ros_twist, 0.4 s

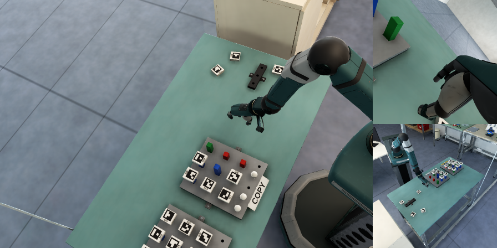R 546 169 64, 6 -3 -100, 93 36 4, 39, tips 15 10 124, 15 84 125, 6 43 74. Base. Camera 101 644 1322, 42 -22 -88, -68 -72 -15

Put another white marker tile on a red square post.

twist: {linear: {x: 0.023, y: -0.202, z: -0.066}, angular: {x: -0.29, y: -0.03, z: -0.03}}
gripper: {position: 0.039}
thumb: {thumb_x: 0.000, thumb_y: 0.000, thumb_z: 0.000}
index: {index_x: 0.000, index_y: 0.000, index_z: 0.000}
middle: {middle_x: 0.000, middle_y: 0.000, middle_z: 0.000}
cmd_vel: {linear: {x: 0.000, y: 0.000}, angular: {z: 0.000}}
